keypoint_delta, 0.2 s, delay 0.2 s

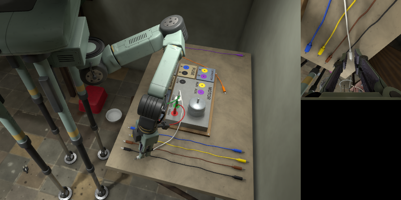R -29 800 438, -12 99 -6, 41 0 -91, 20. Base. Camera 845, 0 76 65, 100 0 0

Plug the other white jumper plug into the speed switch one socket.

R504509502494498498494498498 B500500500
